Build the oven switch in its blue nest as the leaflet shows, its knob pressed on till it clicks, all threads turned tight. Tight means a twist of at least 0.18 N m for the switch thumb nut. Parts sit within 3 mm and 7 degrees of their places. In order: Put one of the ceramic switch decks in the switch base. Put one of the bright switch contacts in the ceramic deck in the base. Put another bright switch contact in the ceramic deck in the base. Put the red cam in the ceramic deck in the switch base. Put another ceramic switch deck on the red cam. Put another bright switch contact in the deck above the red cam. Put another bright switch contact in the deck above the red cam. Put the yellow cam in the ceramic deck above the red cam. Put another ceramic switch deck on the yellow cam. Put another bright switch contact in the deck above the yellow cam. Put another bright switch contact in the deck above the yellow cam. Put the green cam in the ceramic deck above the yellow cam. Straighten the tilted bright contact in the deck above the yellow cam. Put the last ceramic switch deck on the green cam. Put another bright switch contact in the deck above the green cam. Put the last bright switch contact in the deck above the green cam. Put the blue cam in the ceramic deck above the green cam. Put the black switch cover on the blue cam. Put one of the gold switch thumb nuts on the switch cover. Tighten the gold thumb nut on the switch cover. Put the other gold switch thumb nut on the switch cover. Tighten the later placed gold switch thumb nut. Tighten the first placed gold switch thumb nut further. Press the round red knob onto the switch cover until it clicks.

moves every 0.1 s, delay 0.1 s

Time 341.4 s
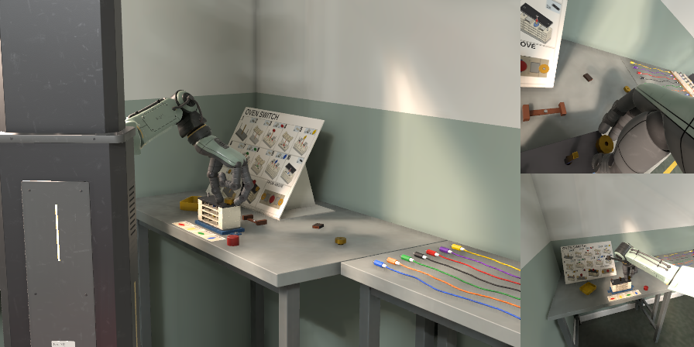C510 R479607765499600500599501483031t519531649i530581651m508581650r487549579e411558691

R500500500500467499500
R500500500501469500500
R501500500501471500500
R500499499501474500500
R500499499501475500500
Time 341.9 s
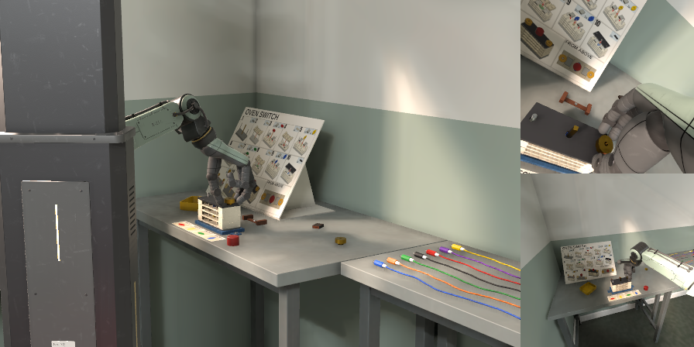C510 R479607765500600500591501541031t519531649i530581650m508581650r487549579e404557679

R500500500501475499500
R500500500500475499500
R500500499500475500500
R501500499500475501500
R501500499500475500500
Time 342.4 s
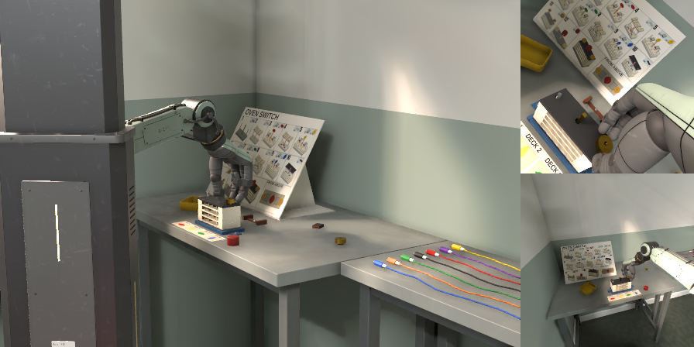C510 R478607765500600500562500578031t519531649i530581650m508581650r487549579e401557679

R501500500500474500500
R500501500500471500500
R501500500500470500500
R500500500500469501500t500501500m500499500
R500500500500466501500t500505500i500497500m500495500
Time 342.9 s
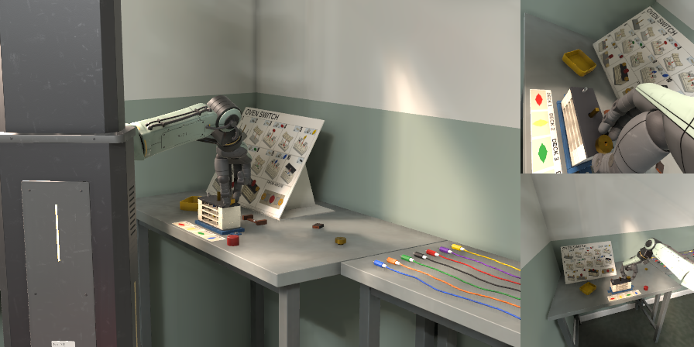C510 R479607765500600500513500599031t519531649i530581650m508581650r487549579e407558686

R501500500499461500500t500505500i500496500m500495500
R501500500499458500500t500505500i500496500m500494500
R501500500499455501500t500504500i500496500m500494500
R501500500499453501500t500499500i500496501m500500499
R500500501499466501500i500499500m500500499
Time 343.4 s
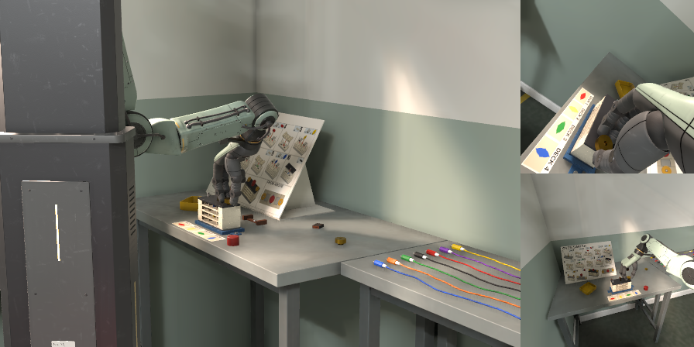C510 R479607765500600501440500580021t520536649i530576650m508576651r487549579e426556697

R500500500499487500500t499505498m500496498r500500499
R499501499499514500500t500509498i500499499m500495499r500500496
R499501499499536500500t500506499i500499499m500496499
R499500499500545500500r500500496
R499500499500545500500r500501497
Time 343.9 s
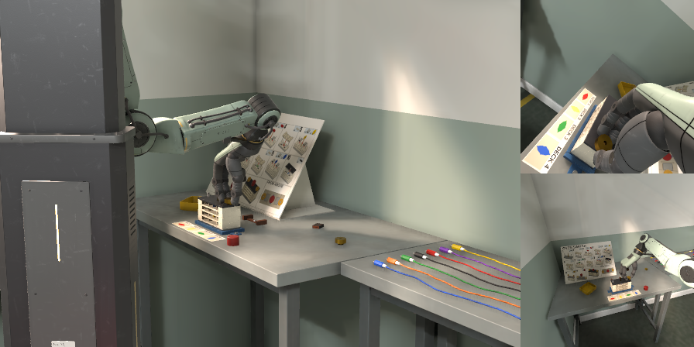C510 R479607765500600500451500587021t519536649i531576650m508575650r487549576e428556698

R499500500500544500500t502506499i499498500
R499500500500539499500r500501498
R499500500500534499500
R499500500501532499500r500500498
R499500500501531499500
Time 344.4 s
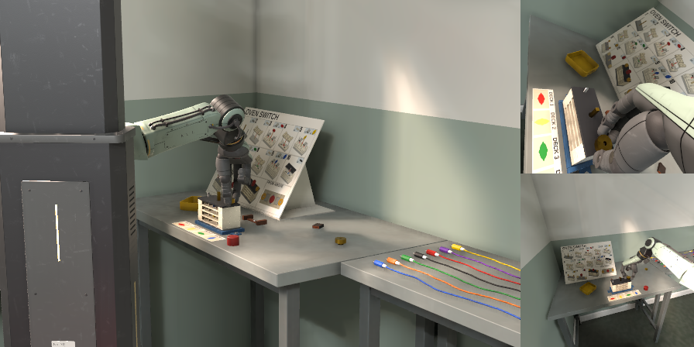C510 R479607765499600500522501598021t519536649i530575650m508575650r487550572e409558687

R499500500500529499500
R499500501500527500500
R499500501500525500500
R499500501500525499500
R499500501500526499500
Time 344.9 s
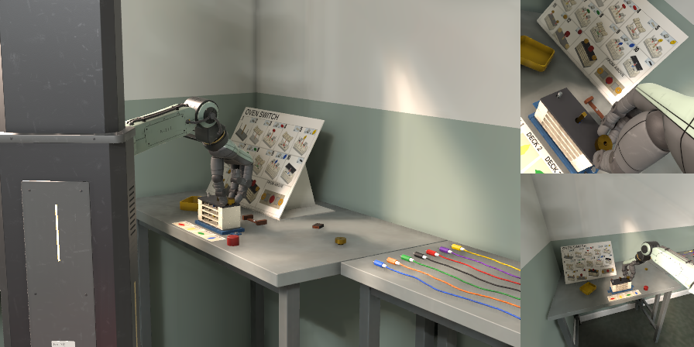C510 R479607765499600500567501574020t519536649i530575650m508575650r487550571e401557680

R499500501500526499500
R499500501500526499500
R499500501500526500500
R499500501500526500500
R500500501500528500500
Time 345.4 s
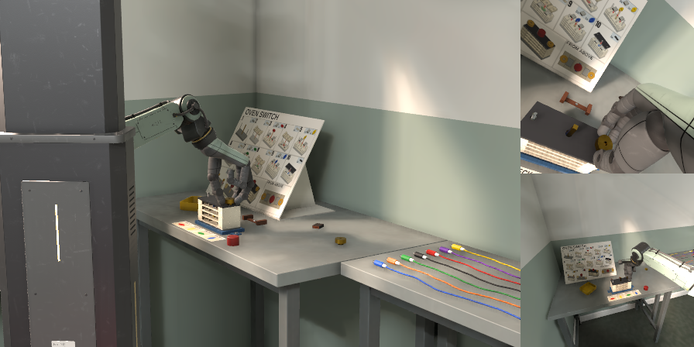C510 R479607765499600501594500534020t519536649i530575650m508575650r487550571e403557679

R500500501500531500500
R499500501499533500500
R500500501499536500500
R500500501499541500500
R500500501499541500500t502504499
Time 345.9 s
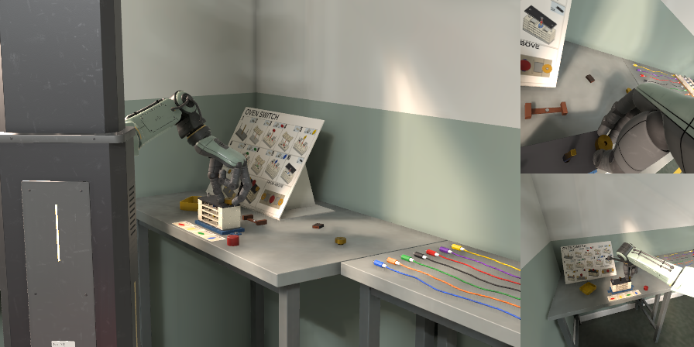C510 R479607765500600501596500472020t519536649i530575650m508575650r487550571e410558689

R500500501499526500500t501501500i500499500m500499500
Rt500499500i500501500m500501500
hold
Rt500499500i500502500m500501500
Rt500499500m500501500
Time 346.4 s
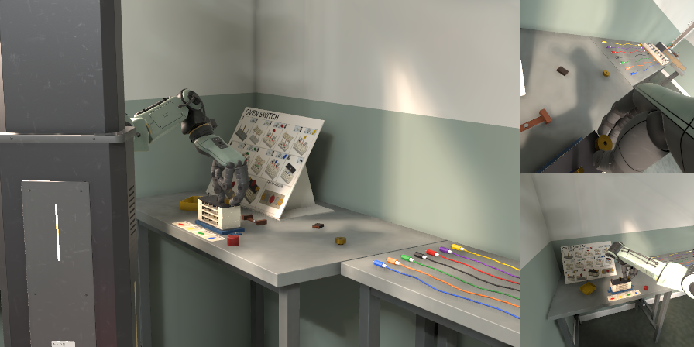C510 R479607765500600500583500444023t520535649i530577650m508577650r487550571e415557700

R500500501t500497500i500503500m500503500
Rt500496500
Rt500496500
hold
hold
Rt500501500
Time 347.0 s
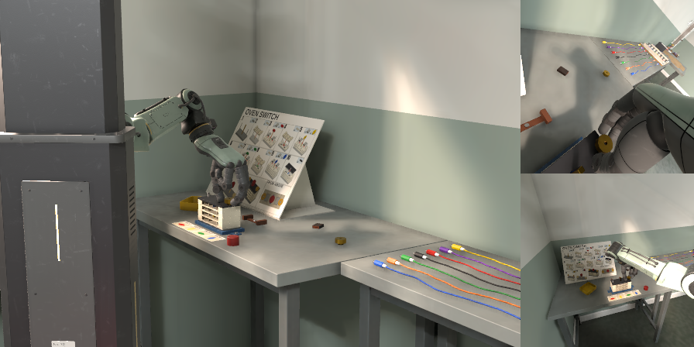C510 R479607765500600500583500444030t519531649i530580650m508580650r487550571e415557700

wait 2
R500500500500482500500t500499500i500501500m500502500r500499503
R500500500500463500500t500499500r500499505
R499500498500459500500m500501500r500499506
R499500498501463499500r500500505
R500500499501466499500r500500503
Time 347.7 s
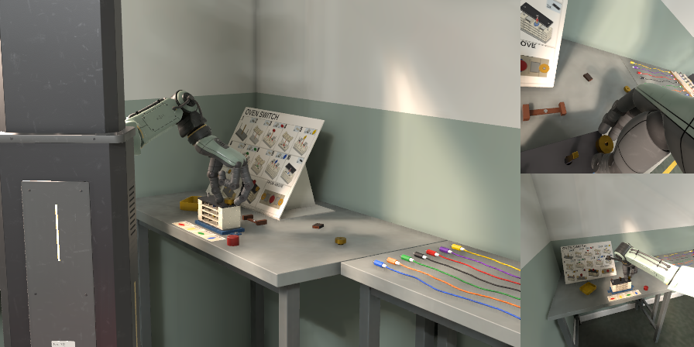C510 R479607765499600500599501483031t520531649i530581650m508582650r487549576e410558690

R500500499500467499500r500500502
R500500500500470500500
R500500499501473500500
R500500499501474500500t500501500
R500500499501475500500
